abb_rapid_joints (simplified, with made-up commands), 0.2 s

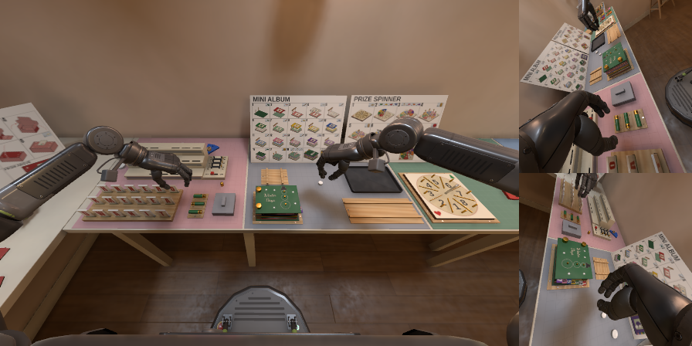R joints 92 65 -96 109 98 -49 -15, 455 -223 173, 0 0 -100, 57 82 0, 8, tips 15 35 124, 24 59 125, 6 59 125, -10 40 66, -22 39 59. L joints 54 64 -51 99 102 -70 -47, 442 280 141, 0 0 -100, -30 95 0, 45, tips 15 -17 124, 23 -76 125, 6 -77 125, -10 -40 66, -21 -39 59. Torso joints 314. Base. Head 0 47. Camera 84 1 603, 66 0 -75, 0 -100 0
T_ROB_R: MoveAbsJ [92.4,64.9,-95.8,108.6,97.8,-49.0,-15.2], v10, fine, tool0;
T_ROB_R: g_MoveTo 8.3;
T_ROB_R: Set_thumb [14.8,35.2,124.2];
T_ROB_R: Set_index [23.7,58.5,125.3];
T_ROB_R: Set_middle [6.4,58.6,125.0];
T_ROB_R: Set_ring [-10.0,39.9,65.9];
T_ROB_R: Set_little [-21.5,38.7,59.5];
T_ROB_L: MoveAbsJ [54.1,64.3,-51.5,99.1,101.8,-69.5,-47.2], v10, fine, tool0;
T_ROB_L: g_MoveTo 44.7;
T_ROB_L: Set_thumb [15.4,-16.9,124.2];
T_ROB_L: Set_index [23.4,-76.5,125.4];
T_ROB_L: Set_middle [6.3,-76.7,125.2];
T_ROB_L: Set_ring [-9.7,-39.8,66.0];
T_ROB_L: Set_little [-21.2,-39.1,59.3];
Set_torso [314.0];
Set_base [0.0,0.0,0.0];
Set_head [0.1,47.0];

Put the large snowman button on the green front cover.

T_ROB_R: MoveAbsJ [92.4,64.9,-95.8,108.6,97.8,-49.1,-15.3], v10, fine, tool0;
T_ROB_R: g_MoveTo 8.2;
T_ROB_R: Set_thumb [14.9,35.0,124.1];
T_ROB_R: Set_index [24.0,57.8,125.7];
T_ROB_R: Set_middle [6.4,58.7,125.1];
T_ROB_R: Set_little [-21.1,38.8,59.4];
T_ROB_L: MoveAbsJ [52.4,69.2,-49.2,96.1,102.9,-67.2,-45.5], v300, fine, tool0;
T_ROB_L: g_MoveTo 44.8;
T_ROB_L: Set_thumb [15.5,-16.7,124.2];
T_ROB_L: Set_middle [6.3,-76.8,125.2];
T_ROB_L: Set_ring [-9.8,-39.9,65.8];
T_ROB_L: Set_little [-21.8,-39.8,59.2];
Set_base [-0.1,0.0,0.0];
